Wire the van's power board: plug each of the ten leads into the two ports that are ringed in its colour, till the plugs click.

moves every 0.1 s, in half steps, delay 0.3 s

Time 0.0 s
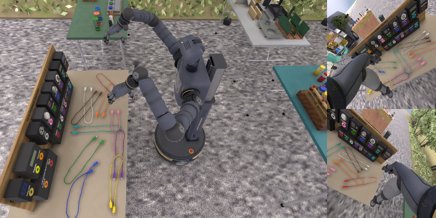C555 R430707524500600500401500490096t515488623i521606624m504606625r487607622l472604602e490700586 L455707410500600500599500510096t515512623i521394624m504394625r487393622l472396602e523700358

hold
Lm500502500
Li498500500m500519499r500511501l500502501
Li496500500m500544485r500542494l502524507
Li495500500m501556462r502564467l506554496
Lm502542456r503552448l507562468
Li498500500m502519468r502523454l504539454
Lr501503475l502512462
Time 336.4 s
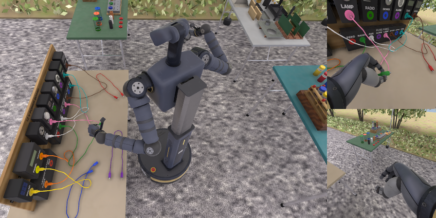C555 R547733575449585485471500596013t515527624i516567626m506543574r490540566l478539560e623739511 L403793418513575564599498483004t516467624i516441626m507455563r490458557l478459551e496747358

L455472533499446496500t501491497i501509497e474546556
L460480523503444497500t501490497i502511497m500500499e479540555
L461488517505444497500t501488497i502512496l500499500e478534550
L464490514505444497500t501492498i501508497e475532552
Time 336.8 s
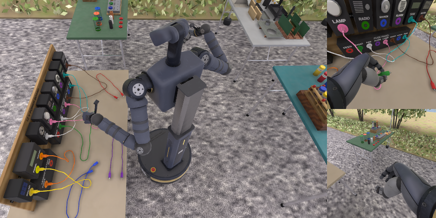C555 R546733575449585485471500596013t515527624i516567626m506543574r490540566l478539560e623739511 L393782432506580560600493500003t516467625i516441626m507455563r490457556l478459551e484756364

L469490511505444497500e473528551
L473488510504444499500t501491497i501509497m500500501e470526548
L477484509506444501500t501492498i501508498e463522545
L480480506506444501500l501501501e455518543
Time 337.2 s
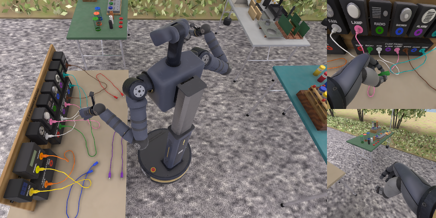C555 R547733575449585485471500596013t515527624i516567626m506543574r490540566l478539560e623739511 L384779436483578560591489540003t516467625i516442626m507455563r490457556l478458551e479764375

L483478502506444501500r500501501e449514541
L482478500506444501500t501491498i502510497e452516556
L478478497504444501500t501490497i502511496e451516567
L476478498504446501500t501488496i502513495r500499499l500499499e449512574
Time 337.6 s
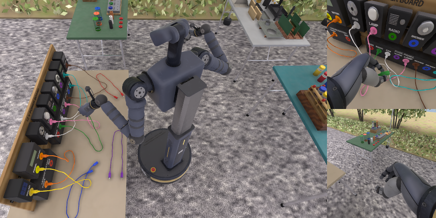C555 R547733575449585485471500596013t515527624i516567626m506543574r490540566l478539560e623739511 L378776438463576553571487569003t516466624i516441626m507455563r490457556l478458551e472769384

L468480495503446503500t501490497i502511496m500500499e449508578
L461482493505446503500t501492498i501508498e448502582
L447484488505446503500m500500501e440494580
L438486485504450501500l500501501
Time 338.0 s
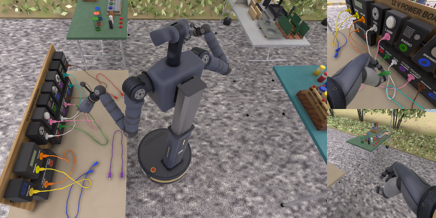C555 R547733575449585485471500596013t515527624i516567626m506543574r490540566l478539560e623739511 L373771437441574534534484593003t516466625i516441626m507455564r490458557l478459552e461772397

L432488484502458500500i501509497r500501501
L432490482502468500500e451480567
L444494485502484500500e466484549
L459498492t501490497i502510497e476488521
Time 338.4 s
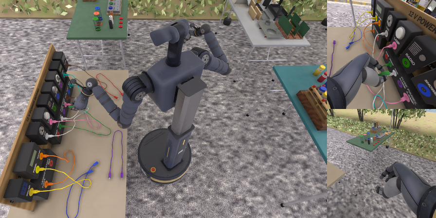C555 R547733575449585485471500596013t515527624i516567626m506543574r490540566l478539560e623739511 L362767433431572511496481598003t516466625i516441626m507455564r490457556l478458551e449771414

L475498494t500492497i501508497m500500499r500499499
L488500497500500500500
L496500499t501492498l501500500
hold
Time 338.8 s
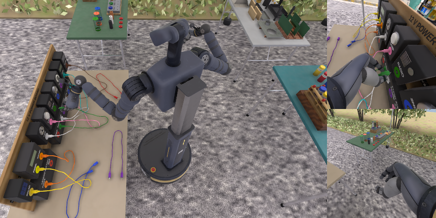C555 R546733575449585485471500596013t515527624i516567626m506543574r490540566l478539560e623739511 L350766430430571501482480596003t516467625i516441626m507455564r490458557l478459552e440767423

hold
hold
L494502499500508500500
L490502498500514500500t501491497i502509497e507504496
